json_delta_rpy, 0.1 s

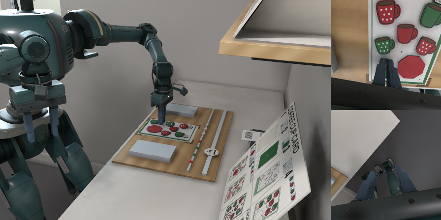R 350 -240 220, -1 0 -100, -34 -94 1, 45. L 329 337 30, -1 0 -100, 11 -99 0, 5. Base. Camera 952 -687 588, -47 79 -39, 85 52 3

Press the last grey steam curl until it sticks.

{"left": {"position": {"x": 0.0, "y": 0.0, "z": -1.5}, "grip": 0.07}}
